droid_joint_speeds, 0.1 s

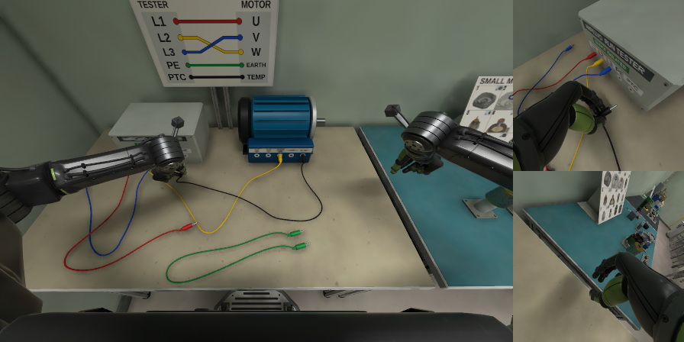R joints 75 72 -80 111 48 -97 111, 455 -438 142, 7 2 -100, 30 -95 0, 21, tips 15 29 124, 24 65 125, 7 65 125, -10 40 66, -22 39 60. L joints 71 51 -88 110 44 -93 149, 500 267 71, 30 -22 -93, -19 -97 17, 8, tips 14 -34 124, 23 -58 125, 6 -57 125, -10 -43 56, -22 -41 51. Torso joints 473. Base. Head 0 52. Camera 99 -1 585, 62 0 -79, 0 -100 0

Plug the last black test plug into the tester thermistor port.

[0.00, 0.00, 0.00, 0.01, 0.00, 0.00, 0.00, 0.78, 0.000, 0.000, 0.000, 0.000, 0.000, 0.000, 0.000, 0.000, 0.000, 0.000, 0.000, 0.000, 0.000, 0.000, 0.000, -0.11, -0.08, 0.11, -0.16, 0.06, -0.15, 0.42, 1.00, -0.012, 0.010, 0.010, 0.000, 0.000, 0.000, 0.000, 0.000, 0.000, 0.000, 0.000, 0.000, 0.000, 0.000, 0.000, 0.000, 0.000, 0.000, 0.00, 0.00, 0.00]
